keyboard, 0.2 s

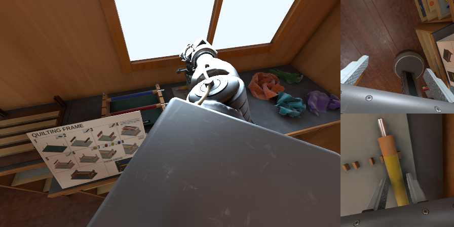R 141 673 772, 1 100 0, -24 0 97, 37. L -585 283 -161, 0 100 0, 44 0 90, 110. Base. Head -64 53. Camera 700, 0 80 61, 100 0 0

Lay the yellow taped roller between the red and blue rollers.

R> x37
